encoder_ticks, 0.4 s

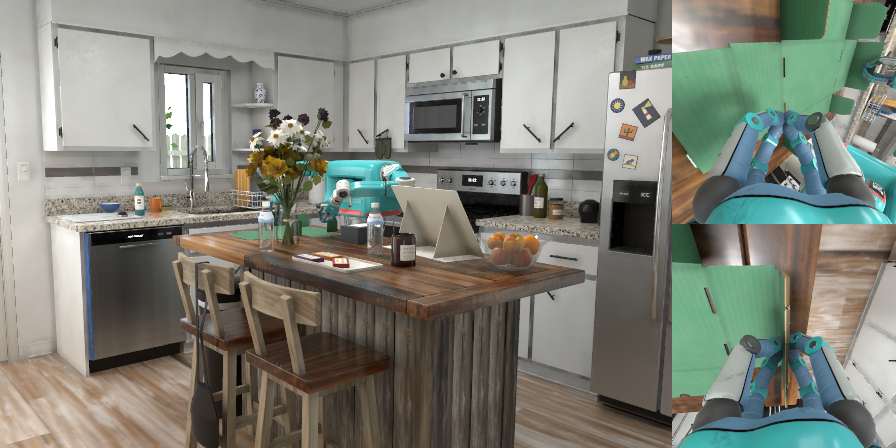R joints 87 50 -83 102 -88 83 25, 455 -185 988, 1 -8 -100, -72 -69 5, 0, tips 0 -6 121, 7 0 122, 0 7 122, -8 0 122. L joints 55 66 -54 99 -61 63 -15, 463 206 1009, -2 -70 -72, 69 -53 50, 2, tips 0 8 124, 7 0 123, 0 -8 123, -7 0 121. Torso joints 487. Base. Camera 2311 2411 1340, -65 -75 -12, -75 66 0
3039,2621,1100,3205,1049,2997,2329,0,0,-6,121,7,0,122,0,7,122,-8,0,122,2679,2804,1437,3172,1351,2762,1880,2,0,8,124,7,0,123,0,-8,123,-7,0,121,487,0,0,2048

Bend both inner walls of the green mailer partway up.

3037,2632,1099,3212,1046,2996,2325,0,-1,20,100,-31,1,81,-2,-32,78,31,1,75,2726,2856,1396,3182,1270,2833,1920,25,0,18,123,20,0,123,0,-20,123,-21,0,123,487,0,0,2048
